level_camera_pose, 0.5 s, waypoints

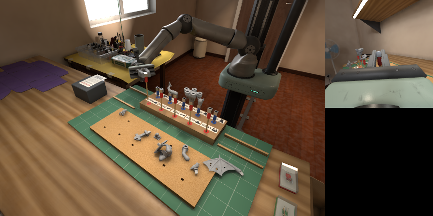R -66 309 617, 26 -28 -92, -96 3 -28, 13. Base. Camera 491, 0 61 79, 100 0 0
R484577404526472408404503472013 B500500500

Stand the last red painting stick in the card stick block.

R485579404528466410404500470000
